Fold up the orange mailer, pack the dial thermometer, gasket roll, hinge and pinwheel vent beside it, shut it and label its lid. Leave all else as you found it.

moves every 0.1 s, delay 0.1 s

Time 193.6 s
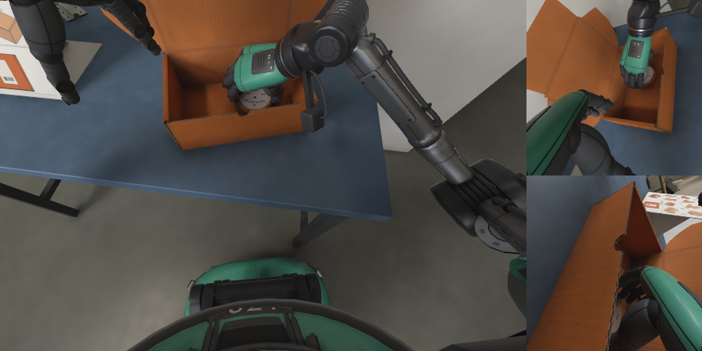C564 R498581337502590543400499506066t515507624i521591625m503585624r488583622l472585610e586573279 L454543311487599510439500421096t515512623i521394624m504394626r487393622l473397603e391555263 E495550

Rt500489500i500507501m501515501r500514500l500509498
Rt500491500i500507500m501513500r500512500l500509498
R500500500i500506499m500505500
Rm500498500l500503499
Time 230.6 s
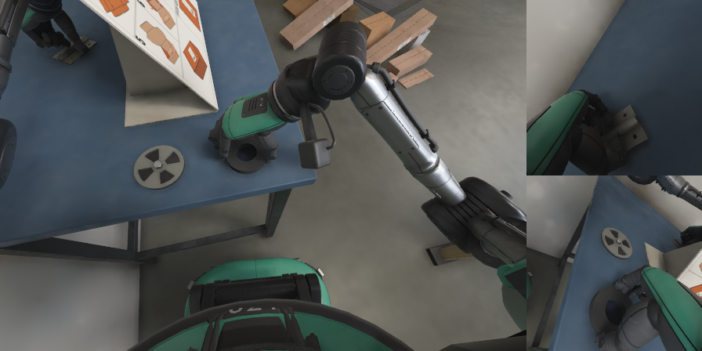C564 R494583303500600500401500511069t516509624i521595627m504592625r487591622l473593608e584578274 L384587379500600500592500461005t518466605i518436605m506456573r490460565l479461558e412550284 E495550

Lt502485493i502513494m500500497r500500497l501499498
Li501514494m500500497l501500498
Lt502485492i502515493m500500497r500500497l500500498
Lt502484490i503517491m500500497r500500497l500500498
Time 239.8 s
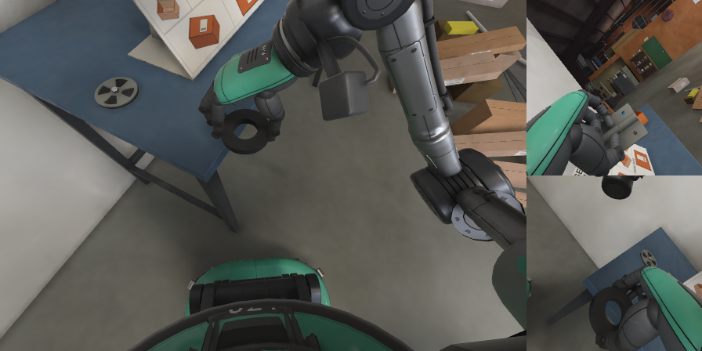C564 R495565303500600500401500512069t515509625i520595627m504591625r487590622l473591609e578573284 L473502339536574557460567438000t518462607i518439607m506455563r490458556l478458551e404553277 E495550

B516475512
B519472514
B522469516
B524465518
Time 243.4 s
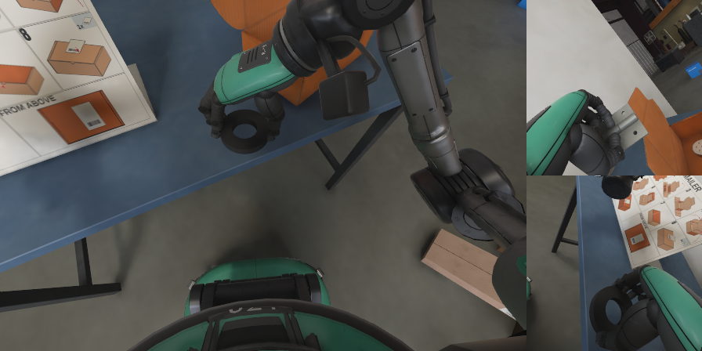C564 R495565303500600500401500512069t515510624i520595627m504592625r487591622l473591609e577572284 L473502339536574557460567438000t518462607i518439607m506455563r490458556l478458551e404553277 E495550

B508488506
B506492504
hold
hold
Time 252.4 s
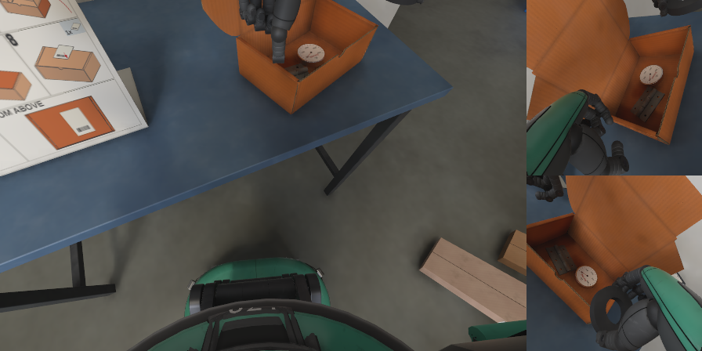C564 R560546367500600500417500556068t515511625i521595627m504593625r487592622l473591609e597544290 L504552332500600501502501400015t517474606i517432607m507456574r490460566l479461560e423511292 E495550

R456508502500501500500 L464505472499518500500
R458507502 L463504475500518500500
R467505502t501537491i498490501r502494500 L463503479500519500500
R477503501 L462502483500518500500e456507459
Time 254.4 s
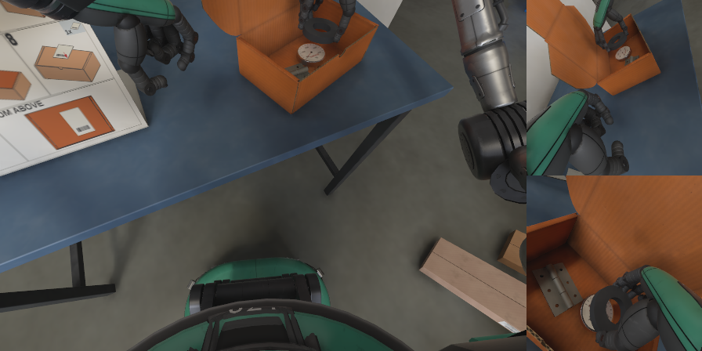C564 R533569373500600499417500556068t515511625i520595627m504593625r488592622l473591609e585554293 L468553317500600500446500416015t517474606i517432607m507456574r490460566l479461560e381520258 E495550

R500519500
R500514500r501496500
R500512499t500528495i500492501m500486499r501497500
Rt500510499i500497500m500495500r500499500l500501500
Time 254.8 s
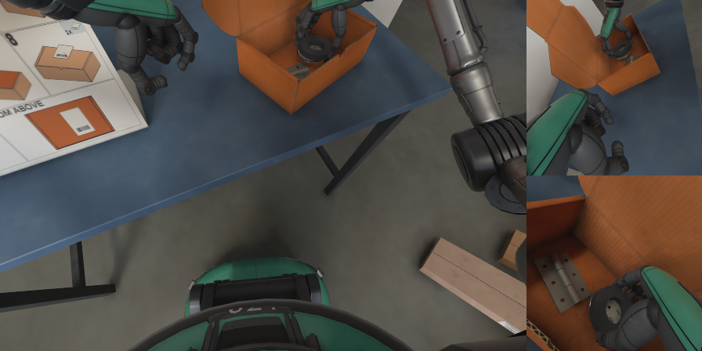C564 R533578374500600500417500556068t515511625i521596627m504593625r487592623l473591609e585559291 L468553317500600500446500416015t517474606i517432607m507456574r490460566l479461560e381520258 E495550

R500501500t500499500i500501500m500501500r500501500
Rt500499500i500502500
Rt500499500i500502500m500502500r500502500l500502499
Rt500499500i500502500m500502500r500503500l500503499
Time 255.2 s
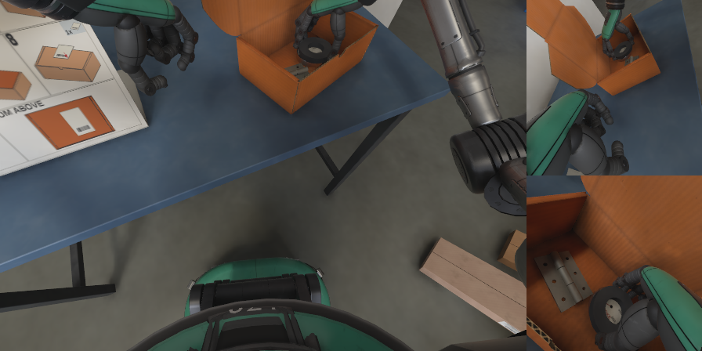C564 R533579374500600500417500556073t516508624i521598627m504595625r487593623l473591608e585559290 L468553317500600500446500416015t517474606i517432607m507456574r490460566l479461560e381520258 E495550

Rt500495499i500502499m500506500r500506500l500505498
Rt500486499i500504499m500510500r500511500l499508496
Rt500485500i500506498m500507500r500509499l499506497
Rt500490500i500507498m500502500l499504498
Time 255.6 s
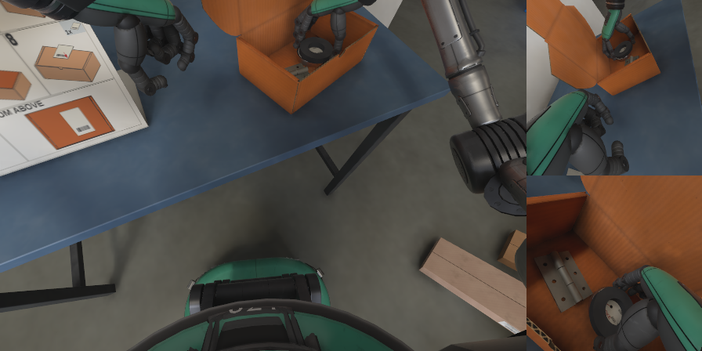C564 R533579374500600500417500556087t515499624i521599626m504603625r487602623l473597606e585559290 L468553317500600500446500416015t517474606i517432607m507456574r490460566l479461560e381520258 E495550

Rm500498500r500500499
Ri500504499m500496500r500498500
Rr500497500
Rr500497500
R500498500
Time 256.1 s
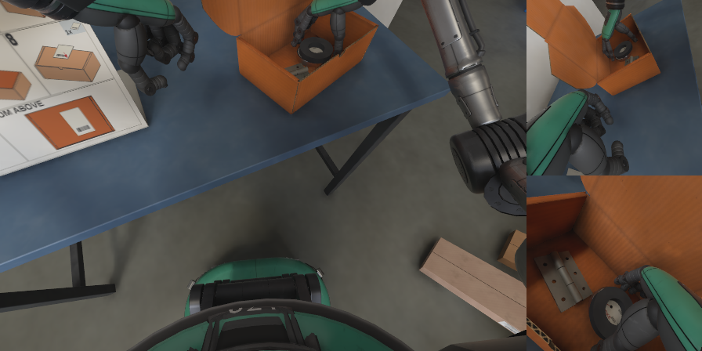C564 R533579374500600500417500556094t515493624i521604625m504600625r487602622l472599605e585559290 L468553317500600500446500416015t517474606i517432607m507456574r490460566l479461560e381520258 E495550

R500487499
R500475499i500501500
R501463499i500499500
R502457497i500498501
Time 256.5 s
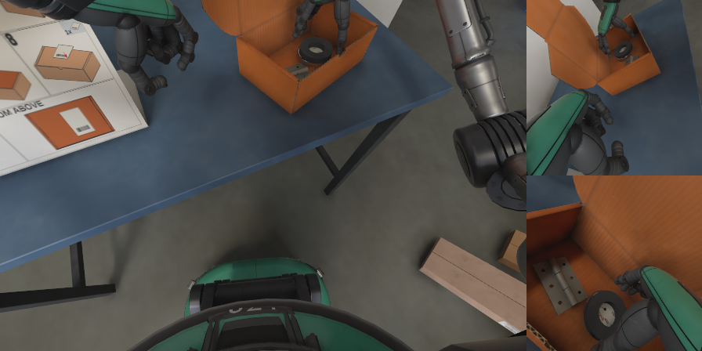C564 R533572373500600500417500557094t515493624i521605625m504600625r487601622l472599605e585557292 L468553317500600500446500416015t517474606i517432607m507456574r490460566l479461560e381520258 E495550

R506455494i500497501
R509459490i500497500
R510467490500501500500
R508477491i500499500
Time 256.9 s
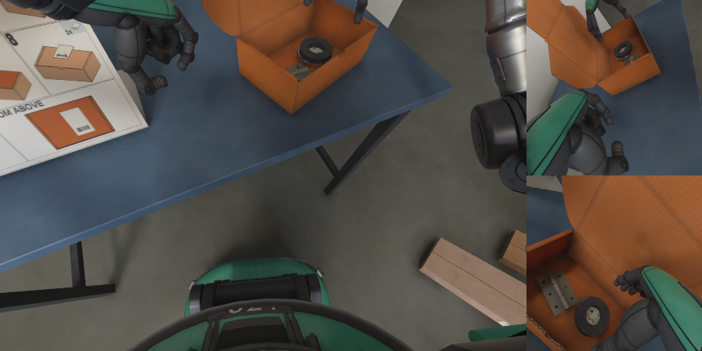C564 R536553370500600500418500557092t515493624i521600626m504600625r487601622l472599605e586550295 L468553317500600500446500416015t517474606i517432607m507456574r490460566l479461560e381520258 E495550

R505488495
hold
R500500500
hold
R498499498 L500498500
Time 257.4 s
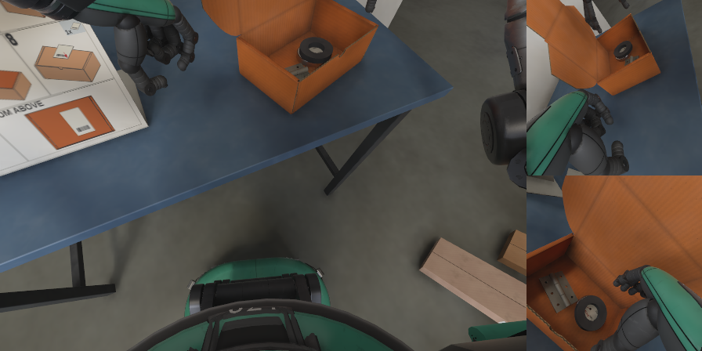C564 R538549369500600500418500557092t515493624i521600626m504600625r487601622l472599605e587548295 L468553317500600500446500416015t517474606i517432607m507456574r490460566l479461560e381520258 E495550

R492493490503501503500 L500489500
R485486479506504507500 L500478500
R478480470509506510500 L500470499
R473476464510507512500e512517484 L500466499
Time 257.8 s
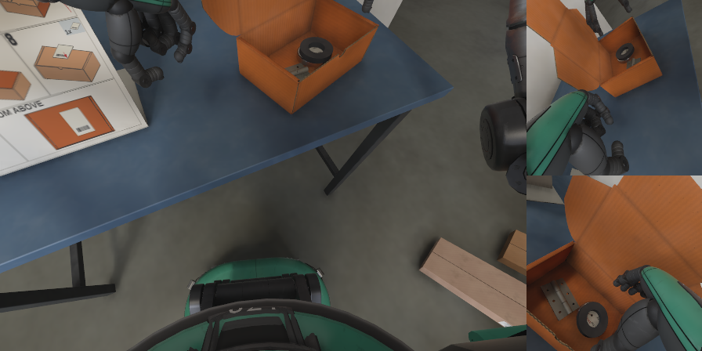C564 R534546365495600505420493559092t515493624i521600626m504600625r487601622l472599605e589551293 L468548317500600500446500416015t517474606i517432607m507456574r490460566l479461560e381519258 E495550

R471475461511507513500 L500471500
R470475461511507513500 L500479500
R470476462511506513500 L500489500
R472477464510506513500
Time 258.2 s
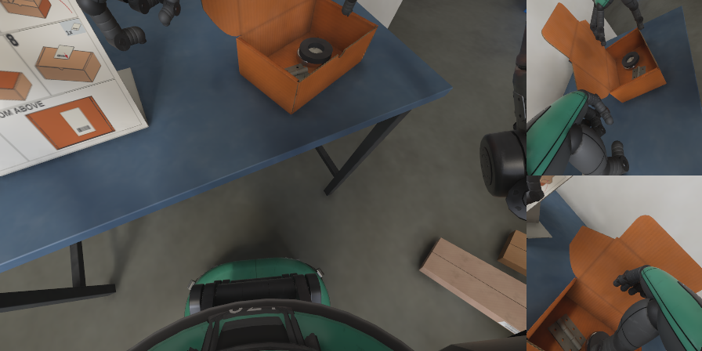C564 R521536350479595523430469564092t515493624i521600626m504600625r487601622l472599605e593558287 L468536318500600500446500416015t517474606i517432607m507456574r490460566l479461560e382515260 E495550

R478482471508505510500
R484487480505503507500
R492493490503501504500
R498498497
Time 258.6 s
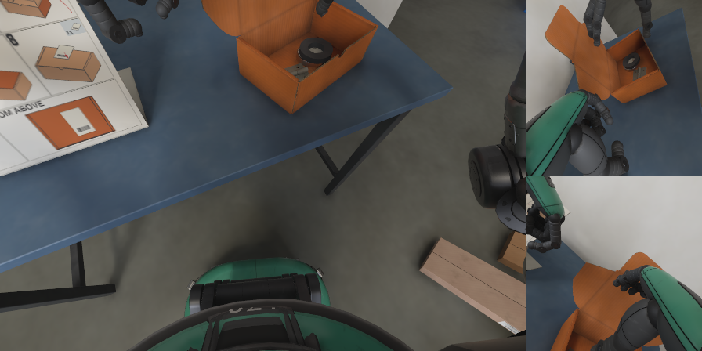C564 R511527338467587536441451564092t515493624i521600626m504600625r487601622l472599605e591562285 L468535318500600500446500416015t517474606i517432607m507456574r490460566l479461560e383514261 E495550

hold
R500500500
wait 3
L499500500
hold
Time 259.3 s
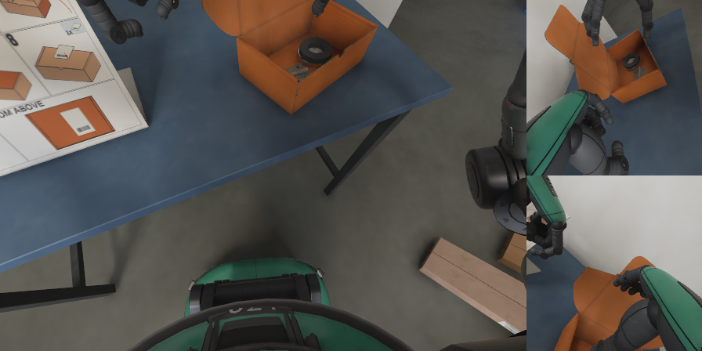C564 R510527337466586537442450564092t515493624i521600626m504600625r487601622l472599605e591563284 L468535318500600500446500416015t517474606i517432607m507456574r490460566l479461560e383514261 E495550

hold
hold
R500497499 L500497499
R500492499e502490499 L500492499e502498501
R500485499e503482495 L501485498501500501500e503495502
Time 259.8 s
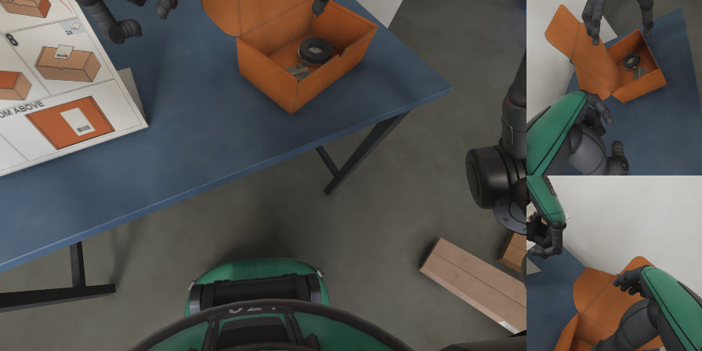C564 R510526337466586537442450564092t515493624i521600626m504600625r487601622l472599605e591562285 L468535317500600500446500416015t517474606i517432607m507456574r490460566l479461560e383514260 E495550

R500478498e504475492 L501479498e504490500
R500475497501500500500e503472492 L500475498e505488500
R500473498e502471494 L500473499e506487500
R500477500e502474493 L500477500e505486499
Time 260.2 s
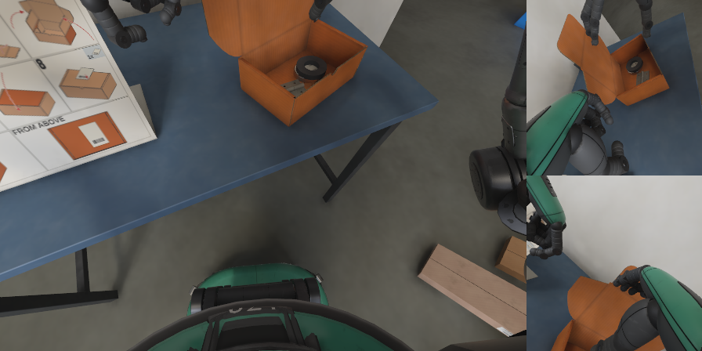C562 R510526340466586538442449563092t515493624i521600626m504600625r487601622l472599605e592561287 L468535321500600501446501416015t517474606i517432607m507456574r490460566l479461560e384520265 E495550

R500480501e502476492 L500480501e504485497
R501481501e501476492 L500481500e503484496
R500480500e501476493 L501480499e503484496
R500480499e501476493 L500479500e504484497
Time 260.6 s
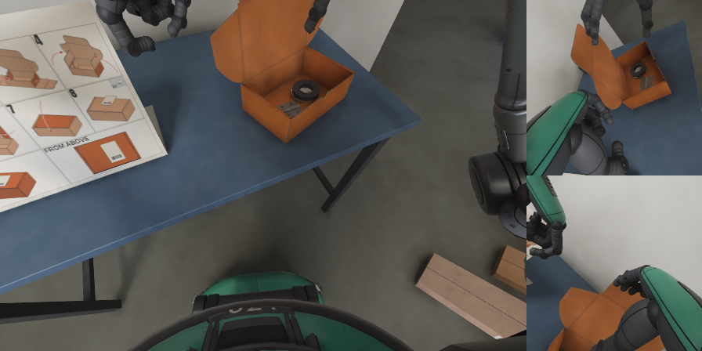C559 R510528345466586538442449563092t515493624i521600626m504600625r487601622l472599605e592561288 L467537326500600501446500416015t517474606i517432607m507456574r490460566l478461560e386524269 E495550

R500480500e501476493 L500480500e504484497
R500480501e501476493 L500481500e503484497
R500480501e500477494 L500480501e504485497
R500481500e500477494 L500480501e504485498
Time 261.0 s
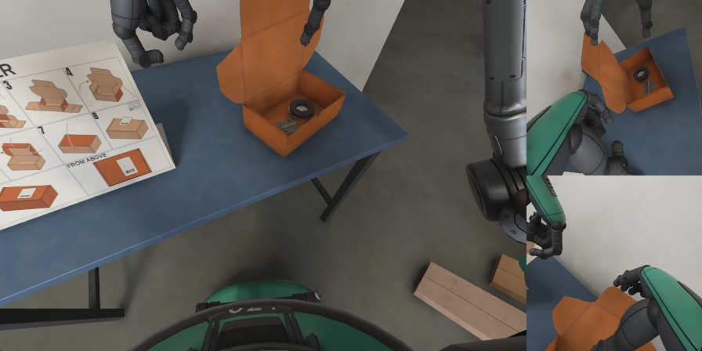C557 R509529349466586538442449563092t515493624i521600626m504600625r487601622l472599605e592561290 L467538330500600501446500416015t517474606i517432607m507456574r490460566l479461560e387528272 E495550

R500481500e501477494 L500481500e504485497
R501481501499501500500e501477495 L500482500e504486498
R500482501e500478495 L500482501e505488499
R500487500e501480493 L500486501e504489498
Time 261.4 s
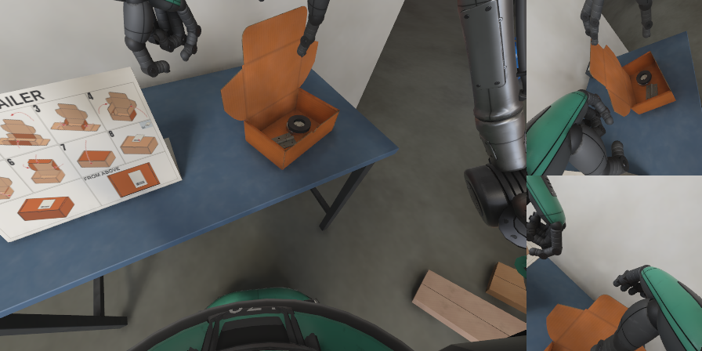C554 R509531353466586538442450564092t515493624i521600626m504600625r487601622l472599605e592562291 L466540334500600501446500416015t517474606i517432607m507456574r490460566l479461560e389531275 E495550

R500493500e502487493 L500492501499500500500e504495499
R500498501 Le503502501
hold
hold
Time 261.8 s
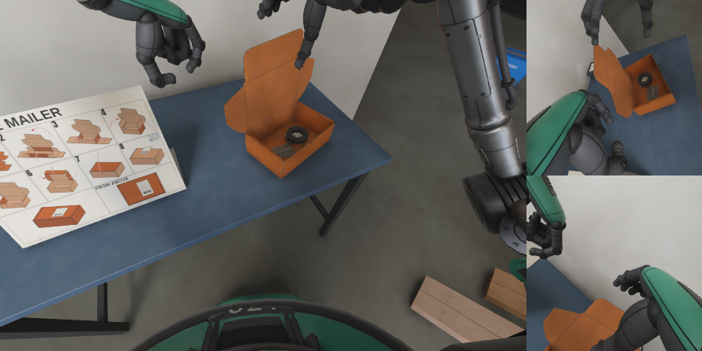C553 R509535356467587537442450564092t515493624i521600626m504600625r487601622l472599605e592563291 L466544337500600500446500416015t517474606i517432607m507456574r490460566l479461560e390536277 E495550

hold
hold
B501502502
B503509512
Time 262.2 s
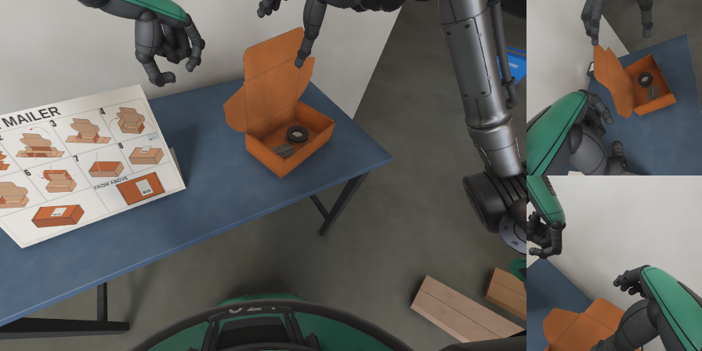C553 R509535356466587537442450564092t515493624i521600626m504600625r487601622l472599605e592563291 L466543336500600500446500416015t517474606i517432607m507456574r490460566l479461560e390536277 E495550

B508522528
L495501501500500499500 B513535544
B516546556
L491501502 B517552564
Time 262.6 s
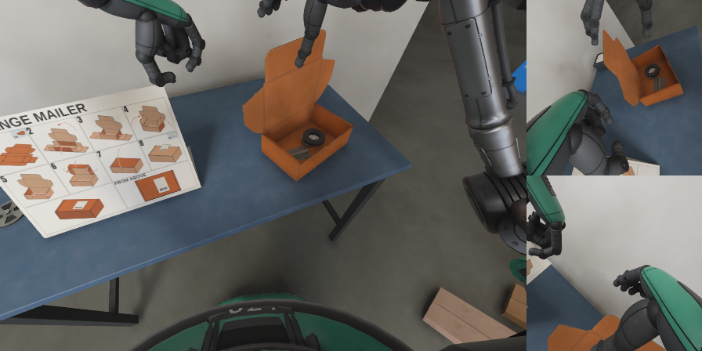C553 R508534356466586538443449564092t515493624i521600626m504600625r487601622l472599605e590563292 L466543337499600500446499416015t517474606i517432607m507456574r490460566l479461560e388536278 E495550

B517553566
B516549562
B514542553
B511531541
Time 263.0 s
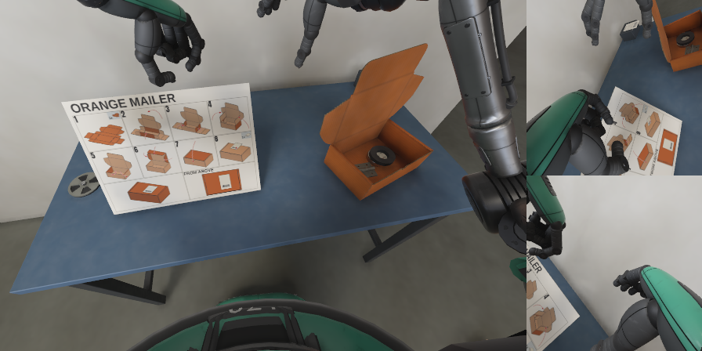C553 R509535356467587537442450564092t515493624i521600626m504600625r487601622l472599605e594563290 L466544336500600500446500416015t517474606i517432607m507456574r490460566l479461560e391536276 E495550

B507518525
hold
hold
hold
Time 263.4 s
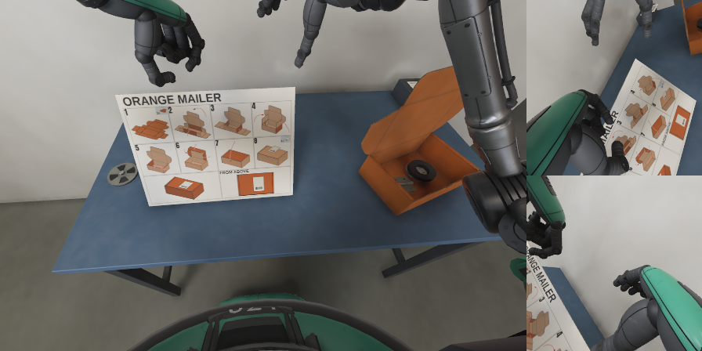C553 R509535356467587537442450564092t515493624i521600626m504600625r487601622l472599605e594563291 L466544336501600500446500416015t517474606i517432607m507456574r490460566l479461560e392536276 E495550

hold
hold
hold
hold
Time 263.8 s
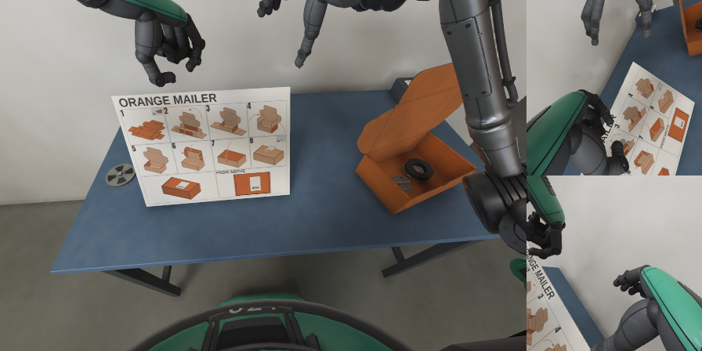C553 R509534356466586537442450564092t515493624i521600626m504600625r487601622l472599605e592563291 L466543336500600500446500416015t517474606i517432607m507456574r490460566l479461560e390536277 E495550

hold
hold
hold
L485500504t500503500i500497500
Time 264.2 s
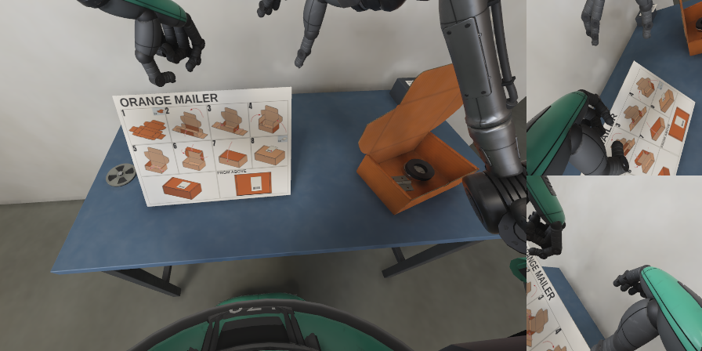C553 R509534356466586537442450564092t515493624i521600626m504600625r487601622l472599605e592563291 L466543336500600500446500416015t517474606i517432607m507456574r490460566l479461560e390536277 E495550

L469500509
L458501513
L452501515501501499500
L449503518
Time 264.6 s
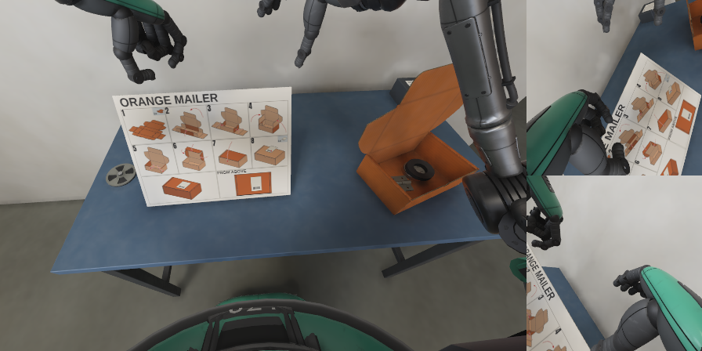C553 R509534356466586537442450564092t515493624i521600626m504600625r487601622l472599605e592563291 L455543340500600500446500416019t517477606i517429607m506456574r490460566l479461560e386537272 E495550

L450505519
L451507520500501500500
L452510521
L452514522501501500500
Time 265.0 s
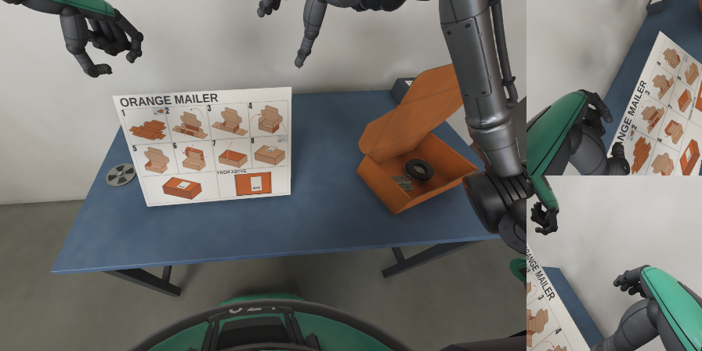C553 R509534356466586537442450564092t515493624i521600626m504600625r487601622l472599605e592563291 L433546348501600501444501417019t517477606i517429607m506456574r490460566l479461560e382538265 E495550

L454516522
L456521521e500502499
L459527520501501500500e501503501
L462532518
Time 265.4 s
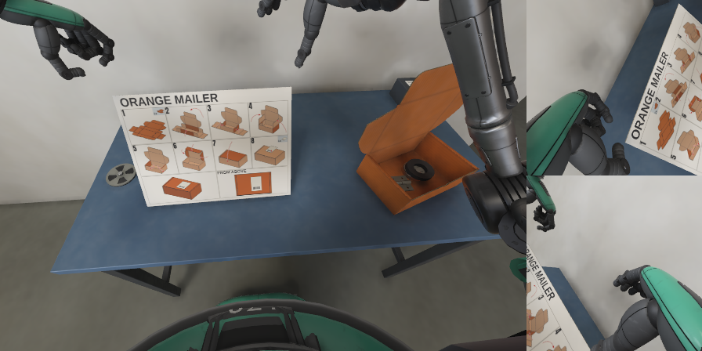C553 R509534356466586537442450564092t515493624i521600626m504600625r487601622l472599605e592563291 L413553358502600501444502417019t517477606i517429607m506456574r490460566l479461560e381539264 E495550

L466537515
L470542510
L474546506501501501500
L479549501
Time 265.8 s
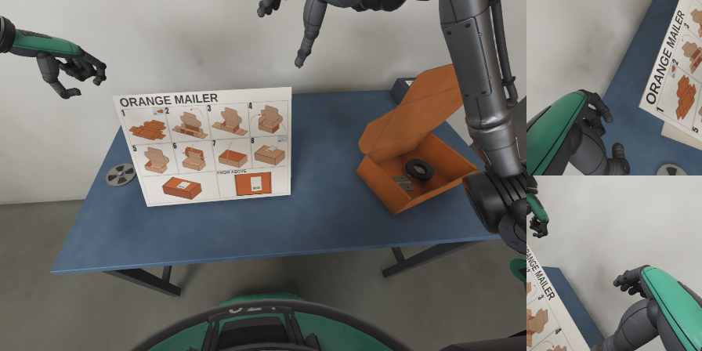C553 R509534356466586537442450564092t515493624i521600626m504600625r487601622l472599605e592563291 L398569364502600502443503418019t517477606i517429607m506456574r490460566l479461560e383543265 E495550

L483550497
L486551493499500501500
L489551491
L492551488e499512489
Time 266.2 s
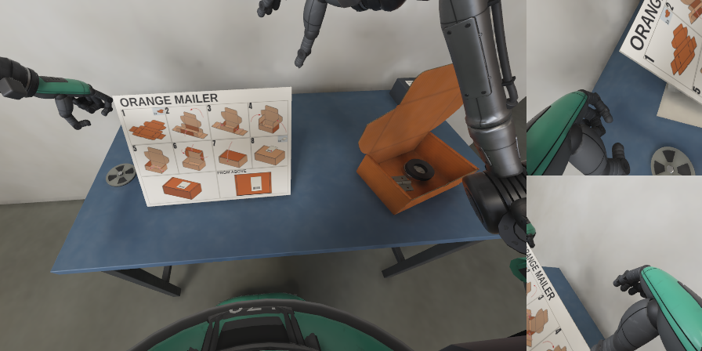C553 R509534356466586537442450564092t515493624i521600626m504600625r487601622l472599605e592563291 L390591363501600502442502419019t517477606i517429607m506456574r490460566l479461560e383549262 E495550

L493550485e498511488
L494549483500500501500e499512488
L497547483499500501500
L498538486
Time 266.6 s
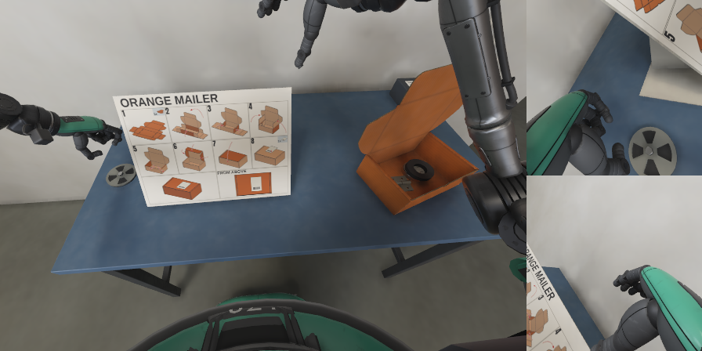C553 R509535356466586537442450564092t515493624i521600626m504600625r487601622l472599605e592563291 L386614357500600501442501419019t517477606i517429607m506456574r490460566l479461560e383555258 E495550

L499527489
L499514494
hold
hold
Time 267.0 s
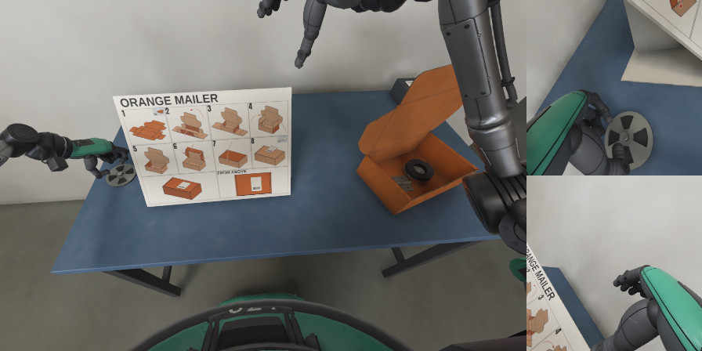C553 R509535356466587537442450564092t515493624i521600626m504600625r487601622l472599605e592563291 L386626353500600500442500419019t517477606i517429607m506456574r490460566l479461560e384559255 E495550

hold
hold
L501508500
L501515501
L501516501
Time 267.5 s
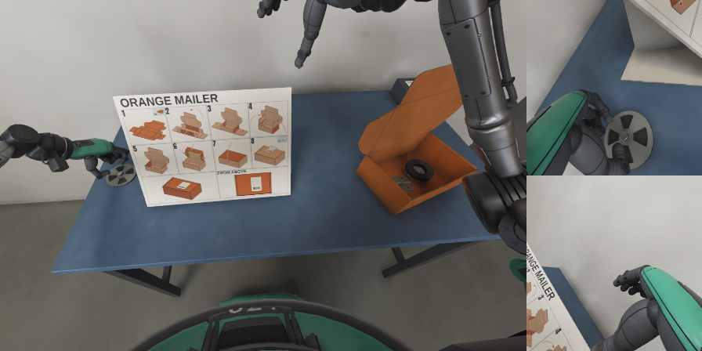C553 R509535356466586537442450564092t515493624i521600626m504600625r487601622l472599605e592563291 L386627353500600500442500418019t517477606i517429607m506456574r490460566l479461560e384559255 E495550

R500500500 L501512501
L500511500
L500510500
hold
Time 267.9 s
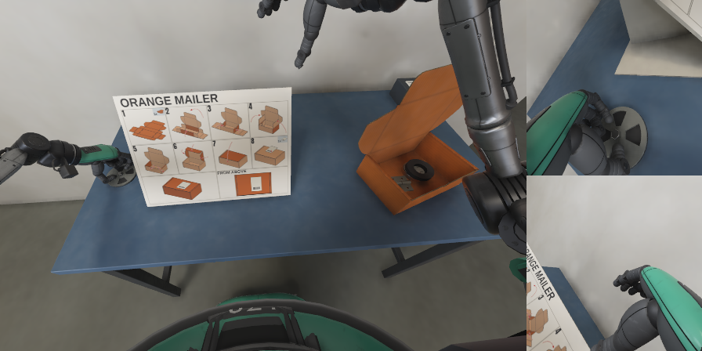C553 R509535356466587537442450564092t515493624i521600626m504600625r487601622l472599605e592563291 L386633353500600500442500419019t517477606i517429607m506456574r490460566l479461560e386562257 E495550

Lt499500500i499500501
Lt500495500i500504501
hold
Li500504501
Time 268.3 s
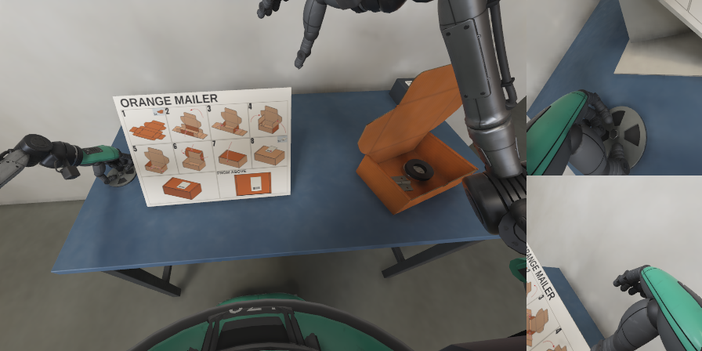C553 R509535356466586537442450564092t515493624i521600626m504600625r487601622l472599605e592563291 L386634354500600501442501418018t517476606i517430607m506456574r490460566l479461560e387562258 E495550

Li500504501
Li500504501
Lt500498501i500504501
Lt500497501i500504501
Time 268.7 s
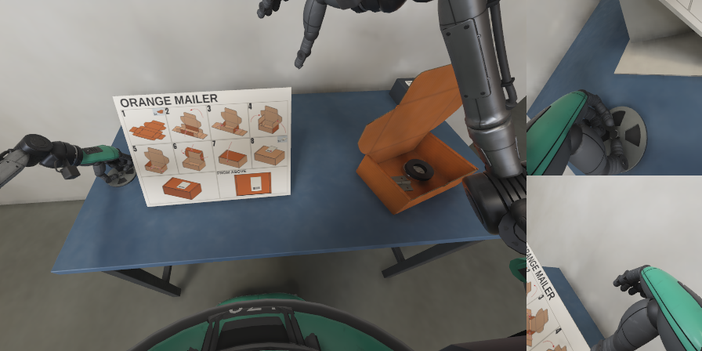C553 R509535356466586537442450564092t515493624i521600626m504600625r487601622l472599605e592563291 L386634354500600501442501418011t517472606i518435607m507456574r490460566l479461560e387562258 E495550

Lt500497501i500504501
Lt500496500i500504501
Li500504501
Lt500502500i500504501
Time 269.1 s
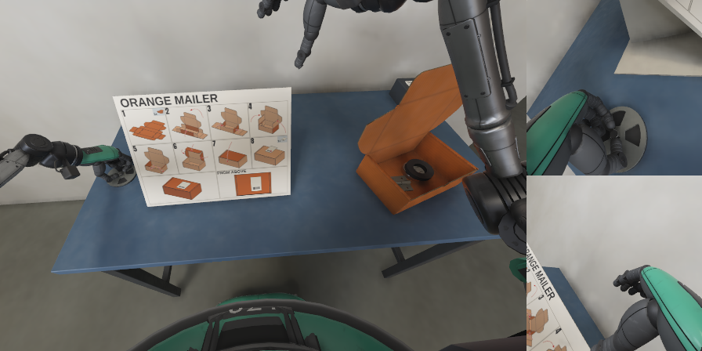C553 R509535356466586537442450564092t515493624i521600626m504600625r487601622l472599605e592563291 L386634354500600501442501418006t517469606i518440607m507456574r490460566l479461560e387562258 E495550

L500505499i500504501
Li500504501
Li500504501
Li500504500
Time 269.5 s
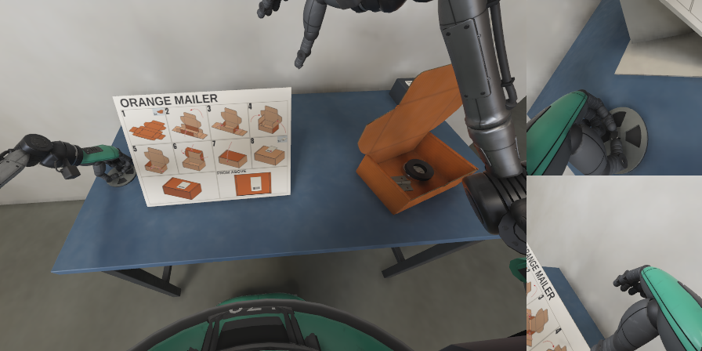C553 R509535356466586537442450564092t515493624i521600626m504600625r487601622l472599605e592563291 L386634354500600501442501418006t517471606i519445607m507456574r490460566l479461560e387563258 E495550

Li500500501
Lt501492497i501506497m500500499r500500499l500500499
Lt502484493i503512492m500500497r500500497l501500497
Lt503479490i504517488
Lm500500497r500500497l501499497
Li504519487m500500497r500500497l501499497
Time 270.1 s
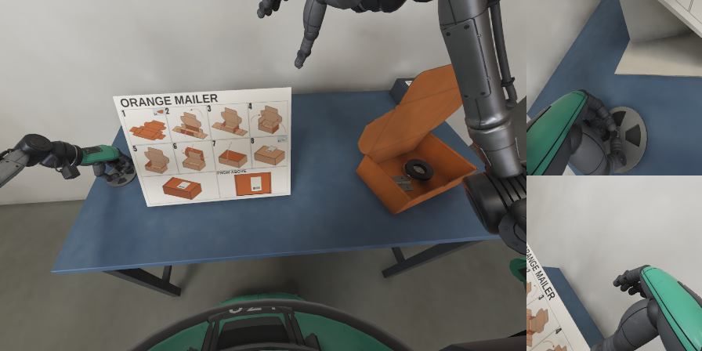C553 R509535356466586537442450564092t515493624i521600626m504600625r487601622l472599605e592563291 L386634354500600501442501418003t517468607i519444608m507456572r490460564l479461557e387562258 E495550

Lm500500497
L500506499499501500500m500500497r500500497l500500498
hold
Lm500500497r499500497l500500498
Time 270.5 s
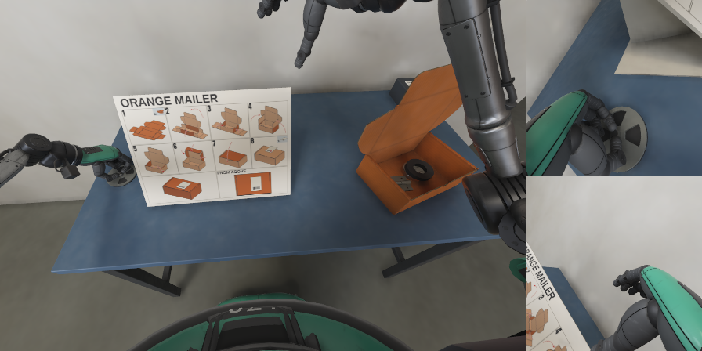C553 R509535356466586537442450564092t515493624i521600626m504600625r487601622l472599605e592563291 L386634354500600501442501418003t517468607i519444608m507456568r491460560l479460554e387562258 E495550

L500504499
L500500499m500500497r500499498l500499498
L500486499
L500466499
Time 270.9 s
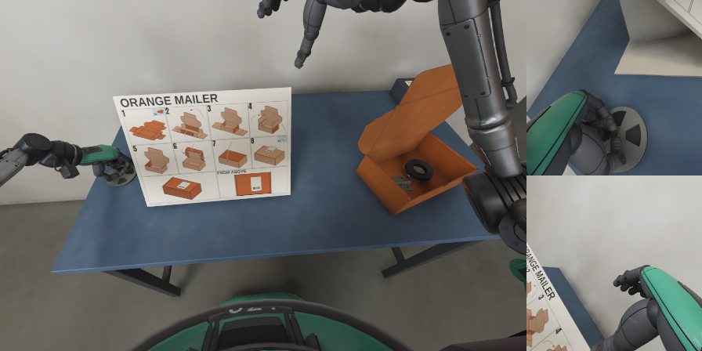C553 R509535356466586537442450564092t515493624i521600626m504600625r487601622l472599605e592563291 L386633354500600500442500419002t517467607i519444608m507456565r490460558l479460552e387562258 E495550

L500455500t502482487i504519485m500499498r499499499l500499499
L500461500
L500475500
Lr500498499e496493499
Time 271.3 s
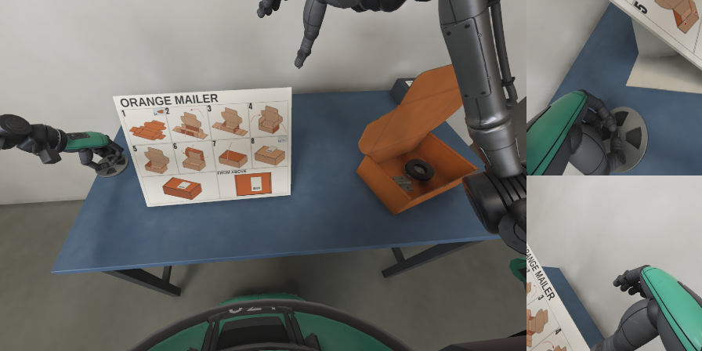C553 R509535356466586537442450564092t515493624i521600626m504600625r487601622l472599605e592563291 L386619353500600500442500419003t517467608i519445608m507455563r490459556l478459551e382557255 E495550

L500498500
hold
hold
hold
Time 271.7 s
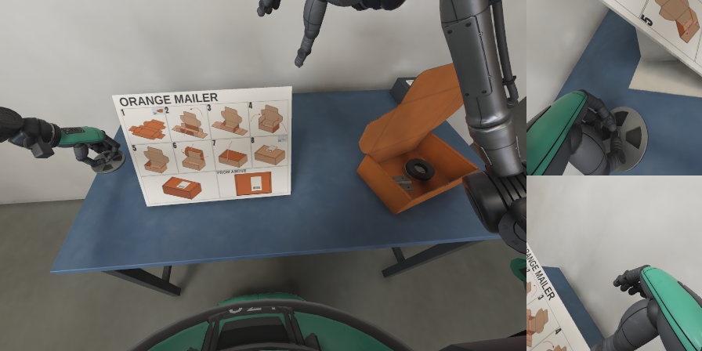C553 R509534356466587537442450564092t515493624i521600626m504600625r487601622l472599605e592563291 L386616353500600500442500419002t517467608i519444609m507455562r490457556l478458551e381554254 E495550

L499485500
L498470501501499499500
L497456502502498499500
L498451500501498499500
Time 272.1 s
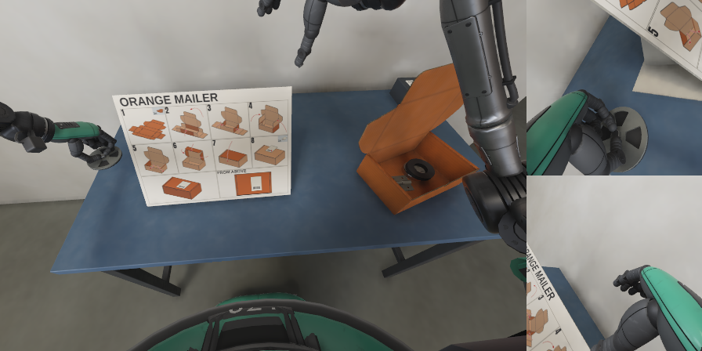C553 R509534356466587537442450564092t515493624i521600626m504600625r487601622l472599605e592563291 L385610353501600501442501418002t517467608i519444609m507455562r490457556l478458551e380552253 E495550

L500447499501498499500
L503447498500498500500
L506447497500498500500
L510448496499498500500
